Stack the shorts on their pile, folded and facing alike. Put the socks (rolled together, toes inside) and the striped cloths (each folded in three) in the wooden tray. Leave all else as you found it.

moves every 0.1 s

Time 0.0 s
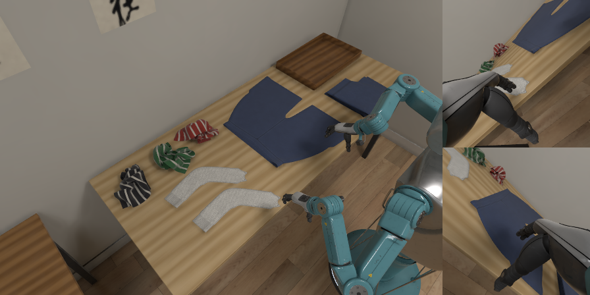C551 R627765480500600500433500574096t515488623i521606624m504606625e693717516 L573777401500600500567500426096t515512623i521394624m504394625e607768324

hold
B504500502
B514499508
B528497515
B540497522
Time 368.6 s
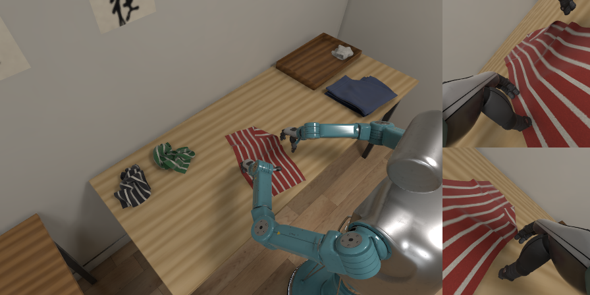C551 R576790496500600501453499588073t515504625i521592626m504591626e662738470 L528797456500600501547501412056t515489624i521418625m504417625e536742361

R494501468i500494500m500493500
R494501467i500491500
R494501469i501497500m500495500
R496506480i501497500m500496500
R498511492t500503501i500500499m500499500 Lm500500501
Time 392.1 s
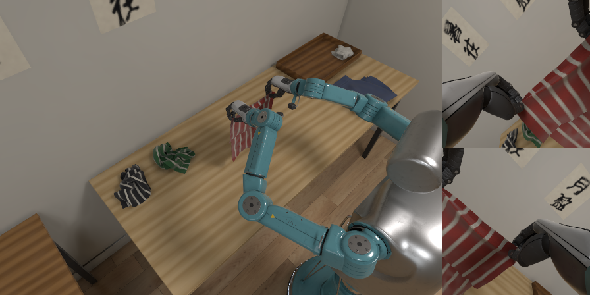C551 R547710499472591532439458567000t517543622i521559625m505558625e642707474 L509709464471591531561542433000t516458622i520443624m504444624e524708368

hold
B501497500
B502493500
B503487500
B504482500
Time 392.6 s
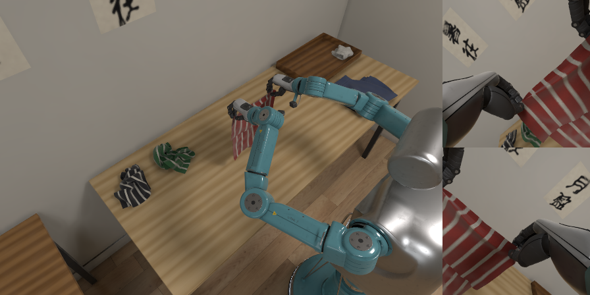C551 R549710502472591532439458567000t517543622i521559625m505558625e644707477 L511709468471591531561542433000t516458622i520443624m504444624e525708370

B505477500
B506472501
B507467501
B508463500
B509458500
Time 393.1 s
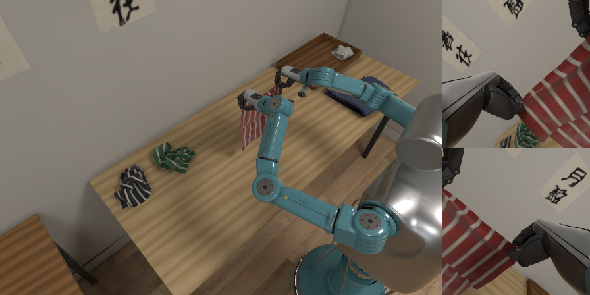C551 R559710516472591532439458567000t517543622i521559625m505558625e653707490 L521709482471591531561542433000t516458622i520443624m504444624e535709384

B510454501
B510450501
B511447501
B512444501
R500500500 B513440500
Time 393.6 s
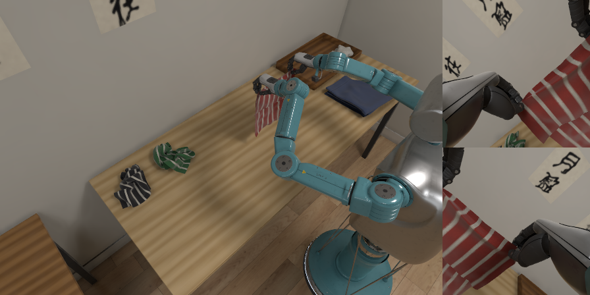C551 R576710540472591532439458567000t517543622i521559625m505558625e670707514 L538709506471591531561542433000t516458622i520443624m504444624e552708407

B514437500
B514435501
B514434501
B515432501
B515430501
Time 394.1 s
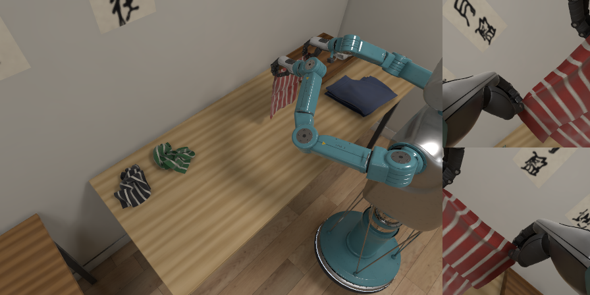C551 R598710570472591531439458567000t517543622i521559625m505558625e691707544 L560709536471591531561542433000t516458622i520443624m504444624e574708437

B515429501
B515429501
L500500499 B516429501
B516429501
B515429501
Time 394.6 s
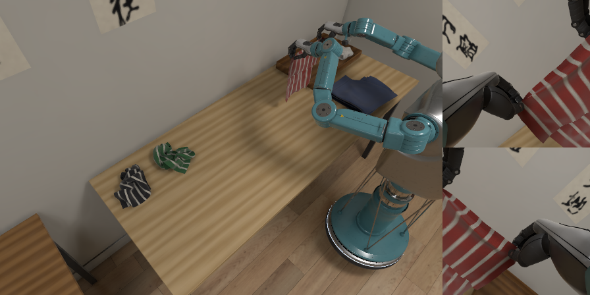C551 R621710603472591531438458567000t517543622i521559625m505558625e714707577 L583709568471591531562542434000t516458622i520443624m504444624e597709469

B514430501
B514432501
B515434500
B514436500
B513438501
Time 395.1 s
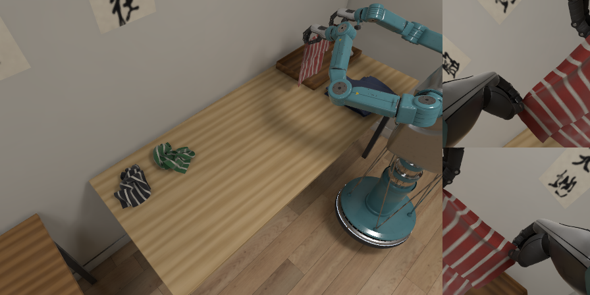C551 R640710631472591531438458567000t517543622i521559625m505558625e736707608 L603710596471591531562542434000t516458622i520443624m504444624e619709500

B513441501
B512444501
B511447501
B511451501
B510455500
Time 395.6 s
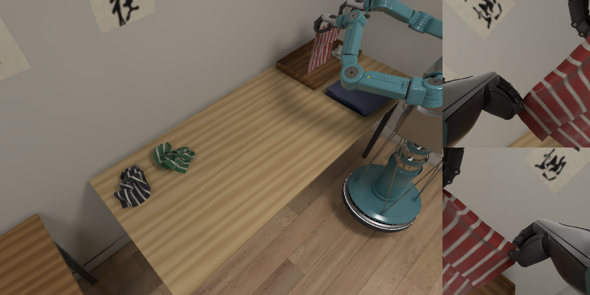C551 R659710658472591531438458566000t517543622i521559625m505558625e753707633 L622709623471591531562542434000t516458622i520443624m504444624e637709525

B509460500
B508464500
B506469501
B505473501
B505478500
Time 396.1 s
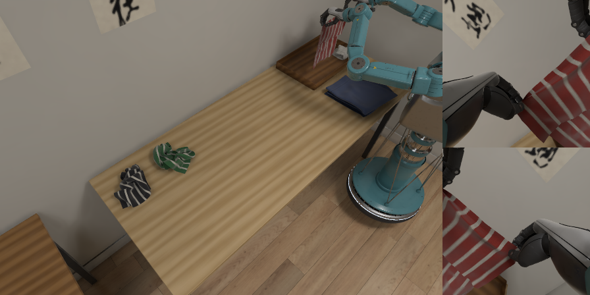C551 R670710673472591531438458566000t517543622i521559625m505558625e764707649 L632709638471591531562542434000t516458622i520443624m504444624e648709541

B504484500
B502489500
B501494500
hold
hold
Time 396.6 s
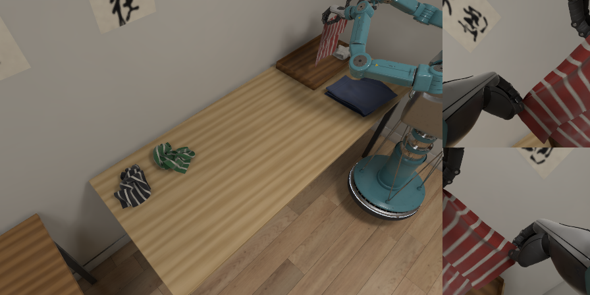C551 R672710676472591531438458566000t517543622i521559625m505558625e767707654 L635709641471591531562542434000t516458622i520443624m504444624e651709545

hold
hold
hold
R500502500 L500502500
R499508500e493520496 L499508501e505520507
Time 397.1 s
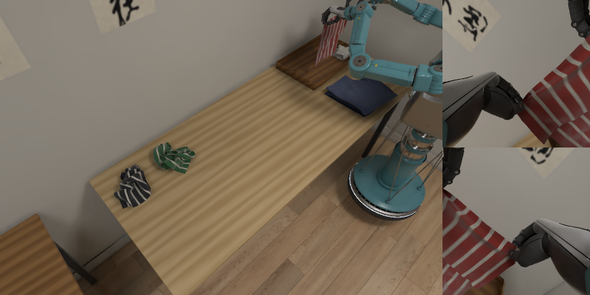C551 R672710676472591531438458566000t517543622i521559625m505558625e767707654 L634710641470590531562543434000t516458622i520443624m504444624e651709545

R499517501e487540493 L499517501e508538513
R499526502e485549492 L499526502e509547514
R499527502e486547492 L499527501e509546513
R500524499500500500500e486544492 L501524499e510543513
R501519499e485539492 L501518499e510538514
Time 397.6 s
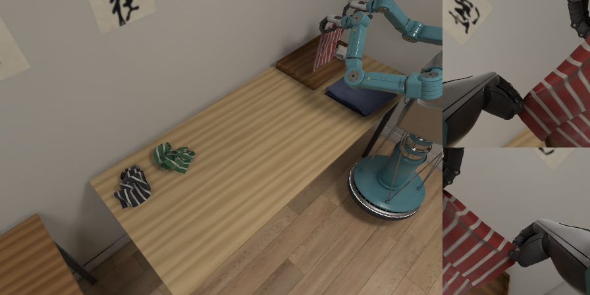C551 R672723676472591530438459566000t517543622i521559625m505558625e761730650 L634723641471591531562542434000t516458622i520443624m504444624e656731551

R501510499e484532492 L501510499e509530515
R501502499501500500500e488518493 Le508517511
hold
hold
L500501500
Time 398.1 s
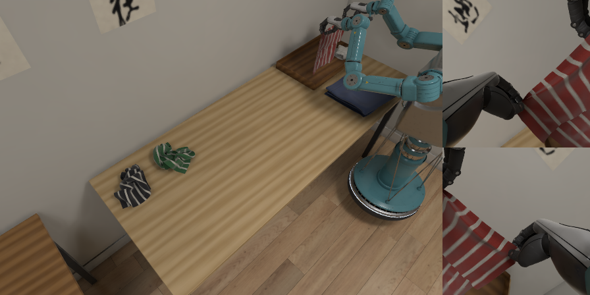C551 R672724676471591531438458566000t517543622i521559625m505558625e756738647 L635724641471590531562543434000t516458622i520443624m504444624e659739556

hold
hold
hold
hold
hold
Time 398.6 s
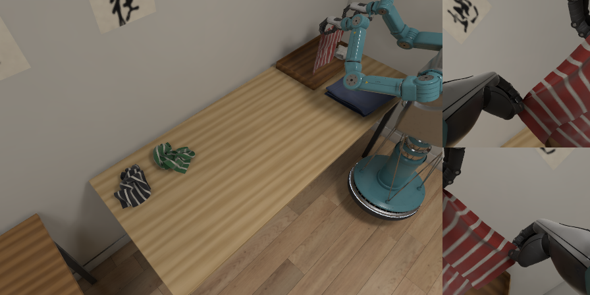C551 R672724676472591531438458566000t517543622i521559625m505558625e756738647 L635724641471591531562542434000t516458622i520443624m504444624e659739556

hold
hold
hold
hold
hold
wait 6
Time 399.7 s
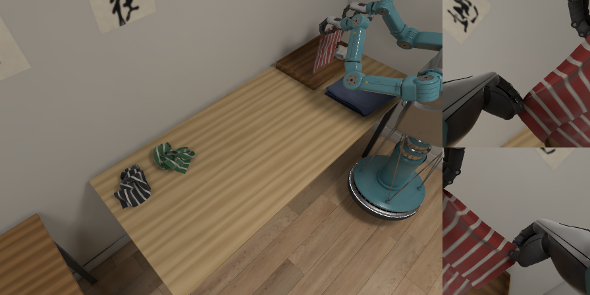C551 R672724676472591531438458566000t517543622i521559625m505558625e756738647 L635724641471591531562542434000t516458622i520443624m504444624e659739556

R506506500500501500500e508504504 L506503500500501500500e498500498
R513513499e517507509 L512505499e495499495
R516517498500501500500e519511508 L514507499500501500500e494499494
R514515498500501501500 L513507499e497501495
R506511497 L506506497500501500500
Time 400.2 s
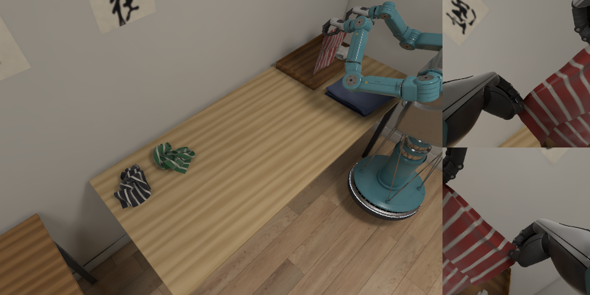C551 R678730676472590532439457567000t517543622i521559625m505558625e763742650 L640727641471590531561543433000t516458622i520443624m504444624e657739554

R499507495 L498505496
R494505494501500500500 L494505495501501500500
R493505494 L493505494
R492504495501500501500 L492504494501500501500
R490503495e497497500 L490504495501500501500
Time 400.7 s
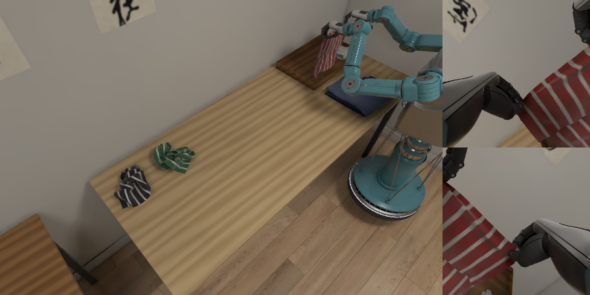C551 R676733673471590533440456567000t517543622i521559625m505558625e762744648 L638729639471590532560544433000t516458622i520443624m504444624e655742550

R488503495501500501500e497494502 L488505495501500501500
R488502495502500501500e497495501 L488505495501500501500
R489502494e495497498 L489504495502500501500
R489503496501500502500e494499497 L489504496
R488504501501500502500 L488506500502500501500
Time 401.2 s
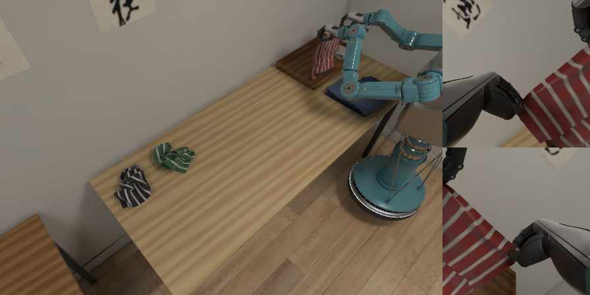C551 R669734670469588535441453566000t517543622i521559625m505558625e760742648 L631731636469589535559546434000t516458622i520443624m504444624e654744545

R488506506502500502500 L488509505502500502500
R488506508503500502500 L488510508502499503500
R488506508503500503500 L488510508502500503500
R488506508502500503500 L488510508503500502500
R488507508502500502500 L487510508503500502500
